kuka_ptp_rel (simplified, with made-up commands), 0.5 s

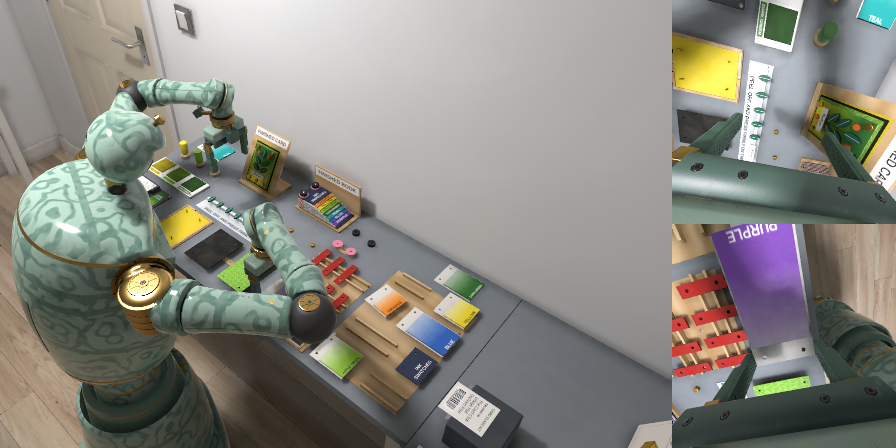R joints 108 44 -92 134 -122 109 -54, 384 -152 86, 0 -1 -100, -94 -33 0, 80. L joints 114 65 -85 118 143 -125 28, 456 302 160, 1 1 -100, 94 34 1, 110. Torso joints 209. Base. Camera 85 -1009 1096, 36 65 -67, 87 -49 0

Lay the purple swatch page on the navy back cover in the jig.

R: PTP_REL {A1 -0.74, A2 -1.69, A3 -0.16, A4 0.19, A5 -0.60, A6 -0.35, A7 1.32}
R: GRIP(75.0)
